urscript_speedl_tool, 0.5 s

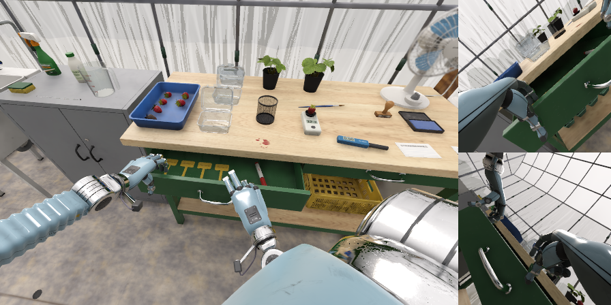R 22 536 350, -6 72 69, -39 -65 65, 48, tips 16 57 127, 26 122 127, 7 122 127, -9 63 72, -21 60 63. L -256 561 412, 3 100 8, -26 9 -96, 80, tips 16 -41 127, 25 -137 127, 6 -137 127, -11 -138 122, -28 -141 106. Camera 671, 0 71 70, 100 0 0

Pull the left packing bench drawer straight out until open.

speedl(in_tool([-0.049, 0.044, -0.015, 0.33, 0.36, -0.40]), a=5) # right
rq_move(140) # right
set_thumb([0.000, 0.000, 0.000]) # right
set_index([0.000, 0.000, 0.000]) # right
set_middle([0.000, 0.000, 0.000]) # right
set_ring([0.000, 0.000, 0.000]) # right
set_little([0.000, 0.000, 0.000]) # right
speedl(in_tool([0.015, 0.113, 0.000, 0.00, 0.00, 0.00]), a=5) # left
rq_move(86) # left
set_thumb([0.000, 0.000, 0.000]) # left
set_index([0.000, 0.003, 0.001]) # left
set_middle([0.000, 0.000, 0.000]) # left
set_ring([0.000, 0.000, 0.000]) # left
set_little([0.000, 0.000, 0.000]) # left
